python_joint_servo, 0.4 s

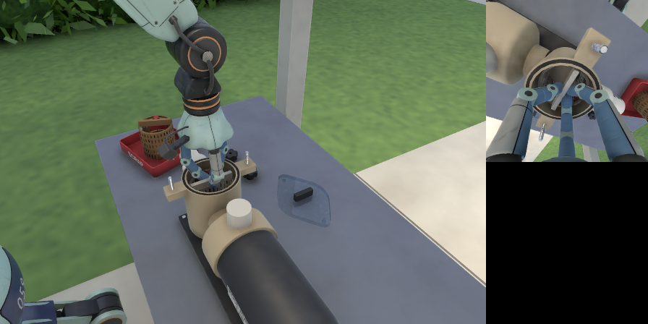R joints 1 16 116 0 36 -89, 407 -9 804, 0 -1 -100, 3 100 -1, 5, tips 0 -15 147, 7 3 146, -8 4 145. Torso joints 152. Base. Camera 242 -492 1248, 34 70 -63, 89 -45 -2
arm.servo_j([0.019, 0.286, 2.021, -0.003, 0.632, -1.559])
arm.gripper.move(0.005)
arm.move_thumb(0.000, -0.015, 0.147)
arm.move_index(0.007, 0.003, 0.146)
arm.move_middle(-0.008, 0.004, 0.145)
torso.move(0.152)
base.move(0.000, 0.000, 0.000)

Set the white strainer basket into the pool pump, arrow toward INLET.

arm.servo_j([0.019, 0.289, 2.021, -0.004, 0.629, -1.558])
arm.gripper.move(0.006)
arm.move_thumb(0.000, -0.017, 0.147)
arm.move_index(0.009, 0.004, 0.146)
arm.move_middle(-0.010, 0.005, 0.145)
